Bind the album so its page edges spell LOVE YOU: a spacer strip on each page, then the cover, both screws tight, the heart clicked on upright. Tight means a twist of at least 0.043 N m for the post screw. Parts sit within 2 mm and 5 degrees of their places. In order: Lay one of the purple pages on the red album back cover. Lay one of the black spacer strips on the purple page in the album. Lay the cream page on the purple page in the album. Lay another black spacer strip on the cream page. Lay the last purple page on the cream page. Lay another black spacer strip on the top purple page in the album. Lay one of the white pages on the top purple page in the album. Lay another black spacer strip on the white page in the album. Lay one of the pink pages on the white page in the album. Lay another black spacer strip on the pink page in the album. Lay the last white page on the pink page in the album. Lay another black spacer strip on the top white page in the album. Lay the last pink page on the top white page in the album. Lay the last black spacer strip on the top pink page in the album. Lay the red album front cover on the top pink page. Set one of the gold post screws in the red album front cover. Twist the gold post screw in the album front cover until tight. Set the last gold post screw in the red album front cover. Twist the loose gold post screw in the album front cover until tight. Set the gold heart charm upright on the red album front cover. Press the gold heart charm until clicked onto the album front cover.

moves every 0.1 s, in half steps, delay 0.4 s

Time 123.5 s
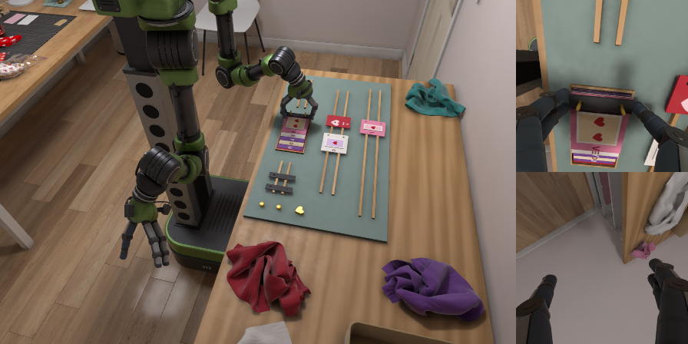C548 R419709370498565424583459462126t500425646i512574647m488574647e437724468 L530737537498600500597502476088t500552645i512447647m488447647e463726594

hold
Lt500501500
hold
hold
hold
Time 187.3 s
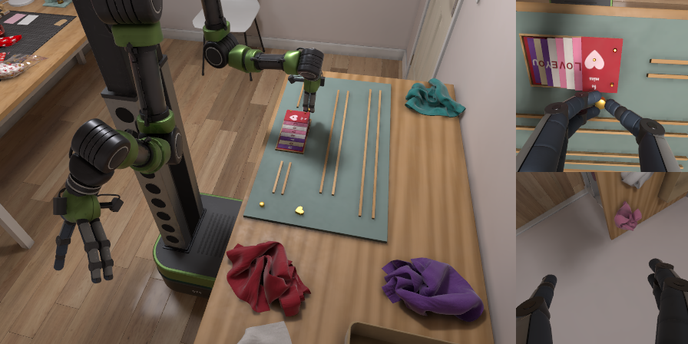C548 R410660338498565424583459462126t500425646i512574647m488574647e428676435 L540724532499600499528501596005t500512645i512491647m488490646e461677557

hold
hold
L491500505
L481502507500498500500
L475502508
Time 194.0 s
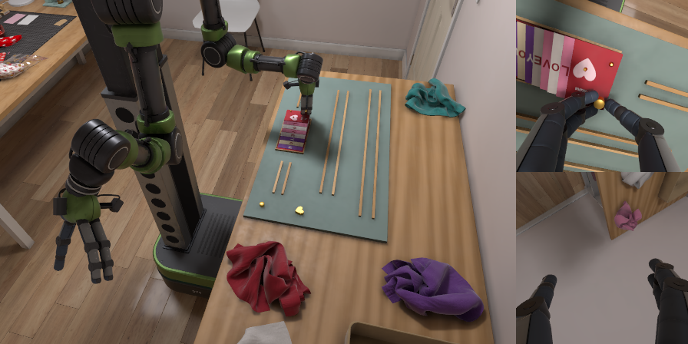C548 R410660338498565424583459462126t500425646i512574647m488574647e428676435 L536730537501600500505500600008t500512646i512486647m488487648e459677559

L500498500502650499500t500491496m500508497
L500498500501646497500i500506498
L498498501500636496500t500493497i500504498m500506498
L499498503498600496500t500498499i500501499m500502499
L499498503498556496500t500501500i500499500m500499500
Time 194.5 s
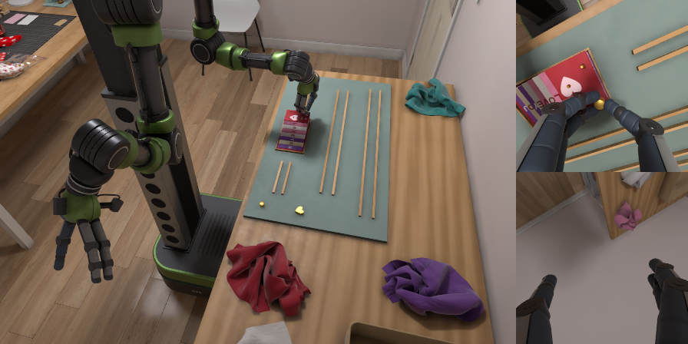C548 R410660338498565424583459462126t500425646i512574647m488574647e428676435 L537730536499600500576501565005t500511645i512489646m488490646e447677565

L499498503498490496500t500502500i500498500m500498500
L498498505499434498500t500503500i500497500m500497500
L498500505500390500500t500504500i500495500m500496500
L500500504500366500500i500497500m500496500
L500498504501354497500
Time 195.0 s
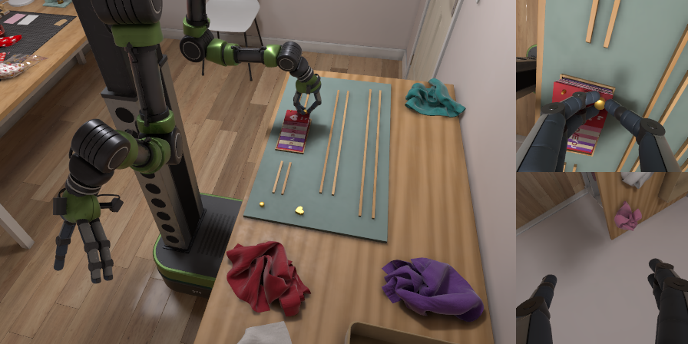C548 R409660338498565424583459462126t500425646i512574647m488574647e428676435 L537730536499600501599501489007t500512645i512488646m488489647e439676566

L502496504501350497500t500501500i500499500m500498500
L499498503501348497500t500501500
L499498503502350499500t500499500i500500501m500502500
L497498504502378499500t500496500i500504501m500505500
L499498503501420502500m500505500
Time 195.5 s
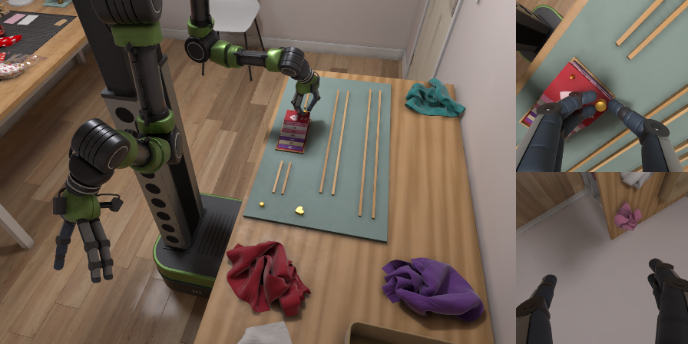C548 R409660338498565424583459462126t500425646i512574647m488574647e428676435 L536731537499600500585501552016t500517645i512484646m488484647e445677566

L497498504501460502500t500496500i500505500m500505500
Lt500496500i500501499m500501499
Lt500496500
Lt500496500
Lt500499499i500503499m500503499
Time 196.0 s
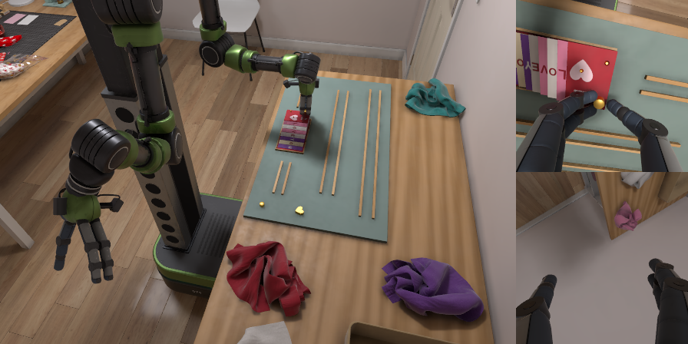C548 R410660338498565424583459462126t500425646i512574647m488574647e428676435 L537730537501600500511500599012t500515645i512486647m488486647e458677559

L498500501t500496498i500507498m500507498
L498500501500514500500t500493496i500509497m500509497
L500498500500556500500t500492496i500509497m500509497
L501498502500600500500m500507498
L500498500500632500500
L500498500499644498500i500507498
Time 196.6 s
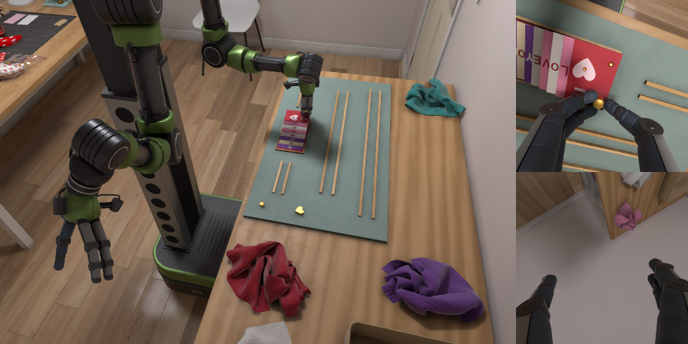C548 R410660338498565424583459462126t500425646i512574647m488574647e428676435 L536730537500600500504500600007t500511645i512486647m488487646e459677559

L500498500499650498500
L500498500499650498500
L498498501499646498500
L498498501500636496500t500494498i500504498m500505498
L500498500500600496500t500498499i500501499m500501499
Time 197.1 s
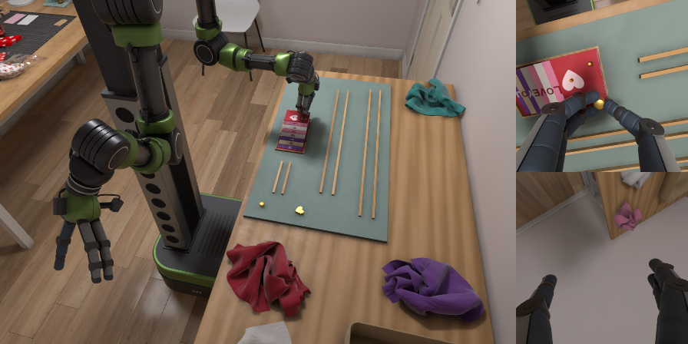C548 R410660338498565424583459462126t500425646i512574647m488574647e428676435 L537730536499600500561501579005t500511644i512488646m488489646e450677563

L500500500500554496500t500501500i500499500m500499500
L498500501499488498500t500502500i500498500m500498500
L497500504497432499500t500503500i500497500m500497500
L497500504498390501500t500503500i500496500m500496500
L500498504499366498500
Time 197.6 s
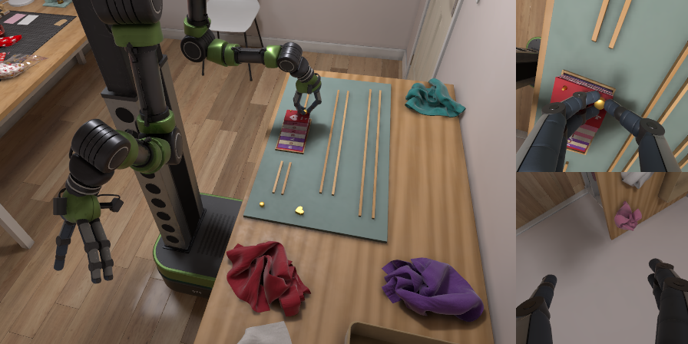C548 R410660338498565424583459462126t500425646i512574647m488574647e428676435 L537730536499600501600501496006t500511645i512488646m488489646e439676567

L500498504501356497500t500502499
L502496504501350497500
L499498503502348499500t500501500i500499500m500499500
L499498503502350499500t500501501i500501500m500501500
L496498502503380501500t500498501i500505500m500505500
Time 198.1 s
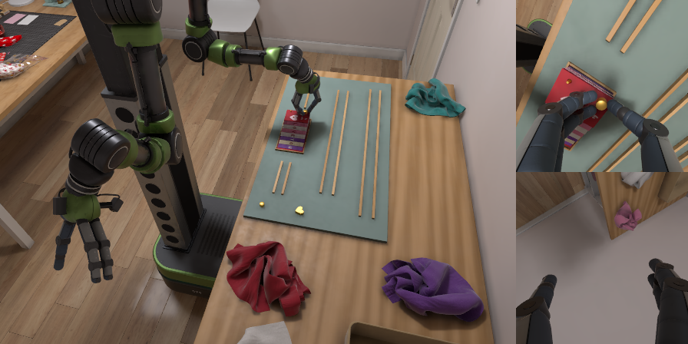C548 R409660338498565424583459462126t500425646i512574647m488574647e428676435 L536731536499600500594501534014t500516645i512484646m488485646e442676567

L498498501503420501500t500497501
L496498502501460502500t500496500i500505500m500505500
L498498501500486500500t500495500i500505500m500505500
L499500503498528501500t500495500i500499500m500505500
L501500502498578501500t500499500i500501500m500501500
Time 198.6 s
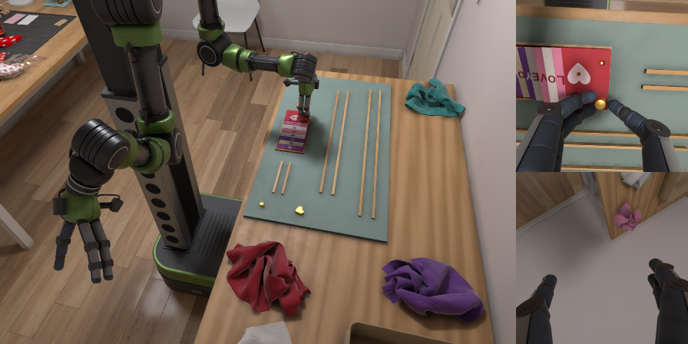C548 R410660338498565424583459462126t500425646i512574647m488574647e428676435 L536730536501600500522500598015t500517645i512484646m488485646e456678560

L501500502500618500500t500496498i500504498m500503498
L500500500500640500500t500493496i500508497m500505497
L500500500502648499500t500491496i500509497m500506497
L500498500499650498500
L500498500499648498500m500506498
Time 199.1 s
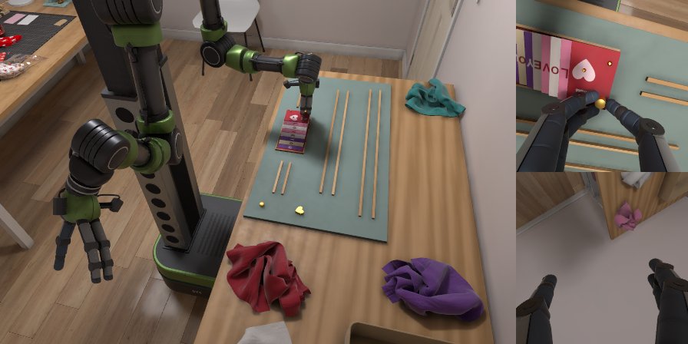C548 R410660338498565424583459462126t500425646i512574647m488574647e428676436 L537730536500600500518500598008t500513646i512487647m488490647e457677560

L500498500498644496500
L500498500500620496500t500496498i500503499m500503499
L501496502499580494500t500499500i500499500m500499500
L501498502498522496500t500501500i500498500m500498500
L499498503499458498500t500503500i500497500m500497500
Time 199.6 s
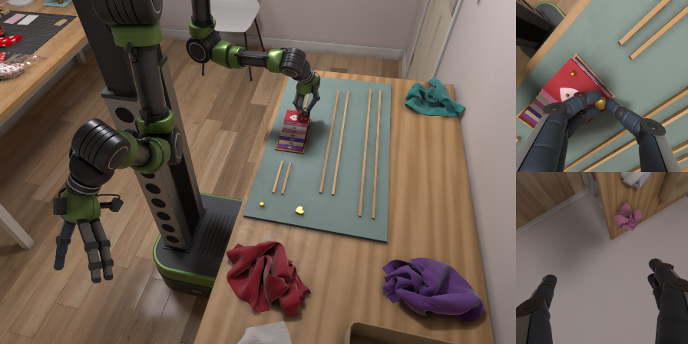C548 R410660338498565424583459462126t500425646i512574647m488574647e428676435 L537731536498600500592502538005t500512645i512490646m488491646e444677566

L500500504498408501500t500504500i500497500m500496500
L500498504500376500500t500504500i500497500m500496500
L500498504499360498500
L500498504501352497500t500501500i500497500m500497500
L500498504501348497500
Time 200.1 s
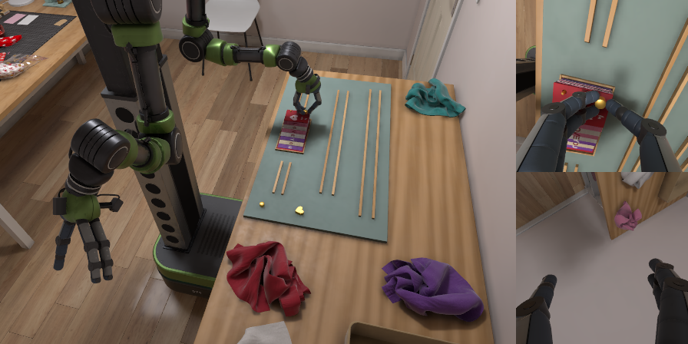C548 R409660338498565424583459462126t500425646i512574647m488574647e428676435 L537730536500600500600500494009t500514645i512487647m488489646e439676567

L499498503502348499500m500498500
L497498504502360499500t500495500i500505500m500504500
L496498502503400501500
L497498504501442502500i500506500
L498498501501474502500t500495500i500506500m500505500
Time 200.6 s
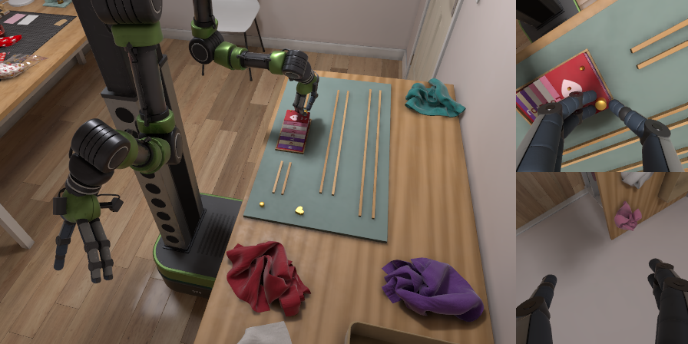C548 R410660338498565424583459462126t500425646i512574647m488574647e428676435 L536730536500600499565501576017t500518645i512483647m488484646e449677564

L498498501500504500500t500495500i500501499
L499500503500552500500t500499500i500502499m500501500
L501500502498600501500t500496498i500505498m500502499
L501500502500632500500t500493496i500508497m500504497
L500500500500646500500
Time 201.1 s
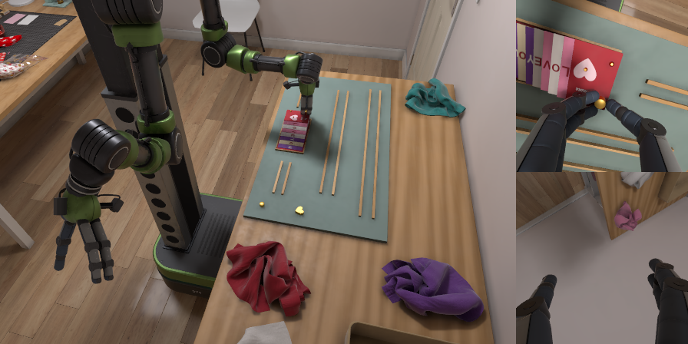C548 R410660338498565424583459462126t500425646i512574647m488574647e428676435 L536730536500600500505500600008t500513646i512488647m488488647e459677559

L500498500501650497500t500492496i500507497m500505498
L500498500501650497500t500491496i500508497m500506498
L500498500501646497500
L500498500498634496500t500494498i500505498m500504499
L500498500498600496500t500498499i500502499m500501499
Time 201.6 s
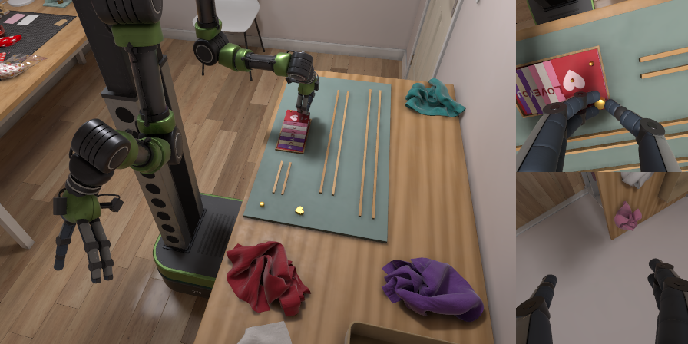C548 R410660338498565424583459462126t500425646i512574647m488574647e428676435 L537730536499600500561501579006t500512645i512489647m488489646e450677563

L500498500498554496500t500501500i500499500m500499500
L499498503499488498500t500502500i500498500m500498500
L499498503499432498500t500503500i500497500m500496500
L500498504500390500500t500503500i500496500m500496500
L500498504499366498500t500503500
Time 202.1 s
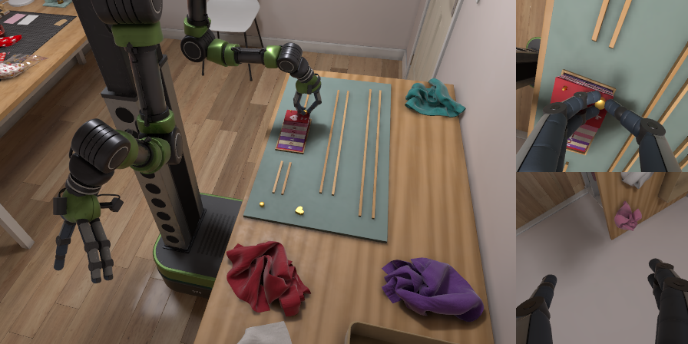C548 R410660338498565424583459462126t500425646i512574647m488574647e428676435 L537730536499600501600501496006t500512645i512490646m488489646e439676567

L500498504499354498500i500497500
L500498504501350497500i500498500m500499500
L499498503502348499500t500501500i500498500m500499500
L499498503502350499500t500499500i500502500m500500501
L498498501502378499500t500496500i500505500m500503501
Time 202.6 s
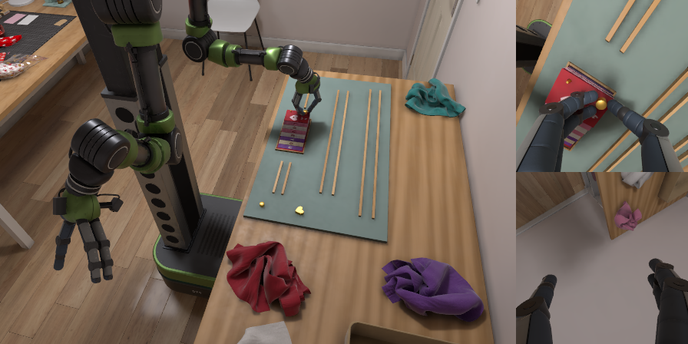C548 R409660338498565424583459462126t500425646i512574647m488574647e428676435 L536730536499600500594501534014t500517645i512485647m488485646e442676567

L497498504503420501500
L497498504501460502500t500496500i500505500m500505500
Lt500496501i500501500m500506500
Lt500496501m500506500
Lt500499500i500502499m500501499
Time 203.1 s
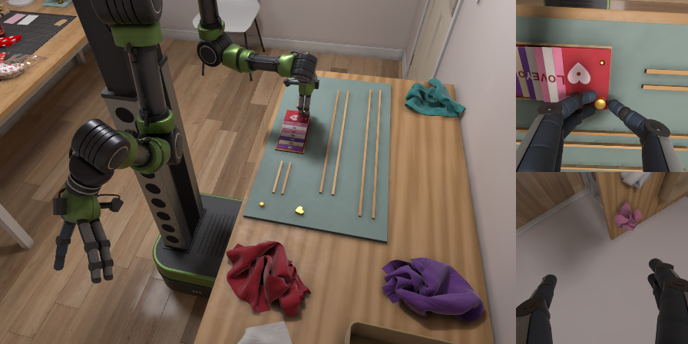C548 R410660338498565424583459462126t500425646i512574647m488574647e428676435 L537730536501600500521500598015t500517645i512485647m488484647e456678560

Lt500496498i500506498m500504498
Lt500494496i500508497m500505497
Li500507498
L498500501500502500500t500493497i500507498m500507498
L498500501500534500500
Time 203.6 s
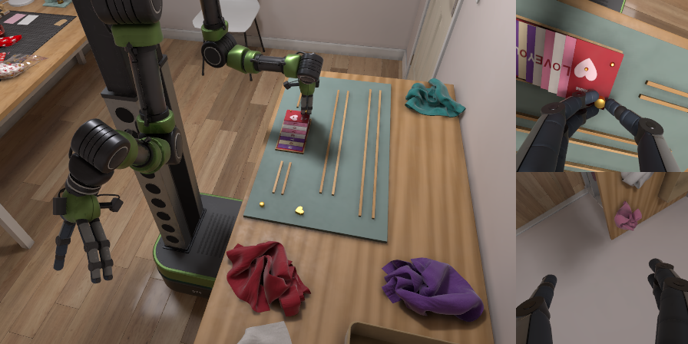C548 R409660338498565424583459462126t500425646i512574647m488574647e428676436 L536730536500600500504500600008t500513646i512487647m488488647e459677559

L500500500500578500500
L501500502500618500500
L501500502500640500500t500492497
L500500500499648498500i500507497m500506497
L500500500499650498500t500491496i500508497m500507497
L500498500499648498500
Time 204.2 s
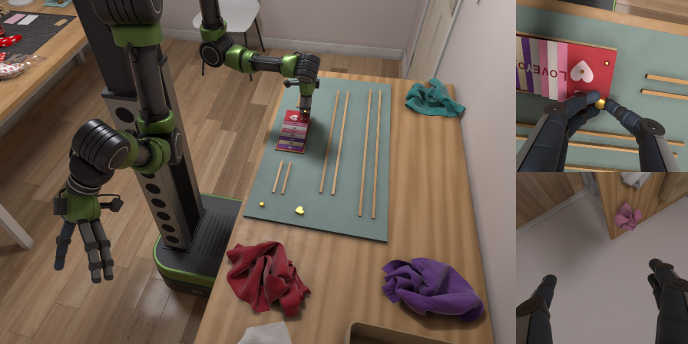C548 R410660338498565424583459462126t500425646i512574647m488574647e428676435 L537730536500600500526500596005t500512645i512489647m488490647e457677560

L500498500501644497500
L500498500500620496500t500495499i500503499m500503499
L500498500499580494500t500500501i500499500m500501500
L501498502498522496500t500502500i500498500m500499500
L500500504497458499500t500503500i500497500m500497500
